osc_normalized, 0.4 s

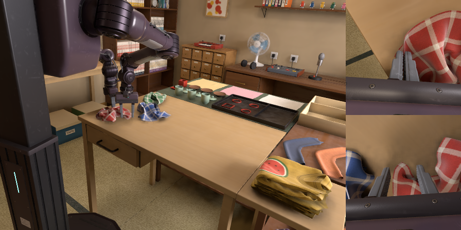R 439 -30 801, 0 -1 -100, -56 83 -1, 45. L 522 113 794, 5 -5 -100, -68 -73 0, 2. Base. Camera -593 -692 1332, 86 34 -39, 39 -92 6

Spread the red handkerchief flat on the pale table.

[0.010, -0.005, -0.029, 0.000, 0.000, 0.000, 0.18, 0.000, 0.000, 0.000, 0.000, 0.000, 0.000, 0.92, 0.000, 0.000, 0.000]
